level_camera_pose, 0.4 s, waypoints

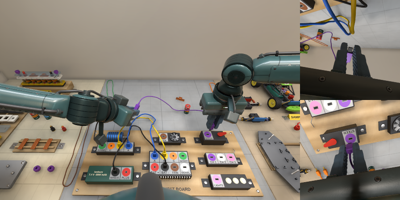R 208 394 303, 1 100 0, -100 1 0, 12. L -57 385 353, 46 67 58, -79 0 62, 12. Base. Head 0 43. Camera 1296, 0 68 73, 100 0 0
R552599326501600500400501500012 L486596338546567558421500562012 B500500500 E500500

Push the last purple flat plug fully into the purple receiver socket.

R552599326501600499400501500000 L486596338546566559421500562000
